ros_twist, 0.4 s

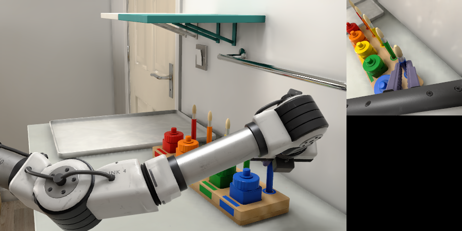R 873 -208 107, 33 73 -60, 91 -41 1, 12. Base. Camera 414 -840 402, 35 90 -26, 93 -36 1

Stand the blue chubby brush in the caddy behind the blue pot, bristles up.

twist: {linear: {x: -0.001, y: 0.002, z: -0.033}, angular: {x: 0.00, y: 0.00, z: 0.00}}
gripper: {position: 0.007}
cmd_vel: {linear: {x: 0.000, y: 0.000}, angular: {z: 0.000}}
